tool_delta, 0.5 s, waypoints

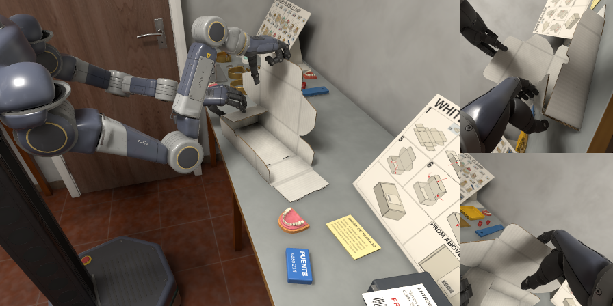R 107 342 817, 37 91 20, 80 -42 42, 89, tips 15 -5 125, 24 99 126, 7 99 126, -10 40 66, -22 39 59. L -2 519 879, 61 73 32, -79 53 32, 60, tips 15 -9 124, 21 -84 126, 4 -85 125, -13 -85 122, -28 -87 109. Base. Camera 598, -2 62 78, 100 3 0

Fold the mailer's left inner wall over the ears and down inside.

R500500500500500500499t500500500i501499501m500500500r500500500l500500500 L506499506495503520468t501475497i499513498m500508499r500505500l500505500 B500500500
